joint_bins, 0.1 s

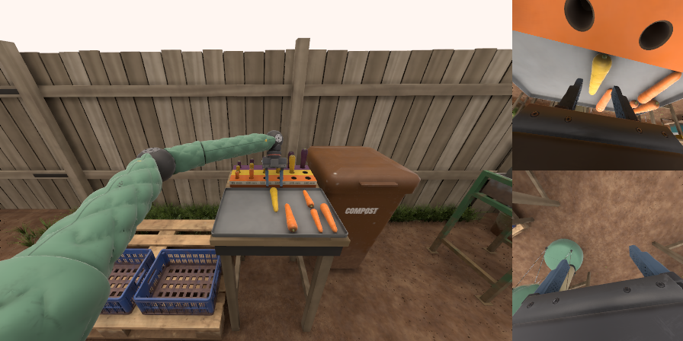R joints 35 126 -26 124 122 -85 14, 425 -606 294, 0 0 -100, 0 -100 0, 110. L joints 90 27 -89 75 -65 104 -116, 837 79 73, -48 -10 -87, 20 -98 0, 53. Torso joints 511. Base. Head 12 27. Camera 149 16 500, 87 19 -46, 21 -98 0

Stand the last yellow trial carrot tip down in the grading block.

128 128 128 128 128 128 128 255 126 128 127 127 126 126 127 123 128 128 128 128 128 128
